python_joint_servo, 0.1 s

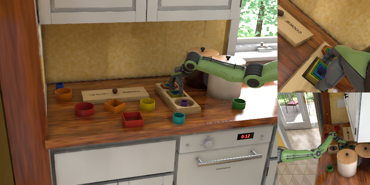R joints 44 41 52 -78 51, 560 -622 51, 0 -1 -100, 26 -97 1, 64, tips 15 7 124, 24 88 125, 7 86 126, -10 43 56. Torso joints 750. Base. Camera 982 910 710, -13 -91 -39, -99 13 2
arm.servo_j([0.762, 0.715, 0.902, -1.356, 0.885])
arm.gripper.move(0.064)
arm.move_thumb(0.015, 0.007, 0.124)
arm.move_index(0.024, 0.088, 0.125)
arm.move_middle(0.007, 0.086, 0.126)
arm.move_ring(-0.010, 0.043, 0.056)
torso.move(0.750)
base.move(0.000, 0.000, 0.000)

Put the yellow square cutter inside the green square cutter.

arm.gripper.move(0.070)
arm.move_thumb(0.015, 0.004, 0.124)
arm.move_index(0.024, 0.089, 0.125)
arm.move_middle(0.007, 0.089, 0.126)
arm.move_ring(-0.010, 0.042, 0.059)
